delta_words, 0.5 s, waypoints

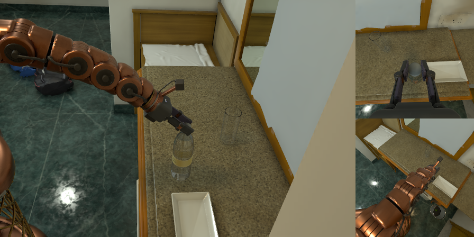R 72 631 759, 76 65 6, 8 0 -100, 29. Camera 889, 4 62 78, 100 -7 0

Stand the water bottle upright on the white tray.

R right 31 up 1 near 123 tipaway 0 close 28
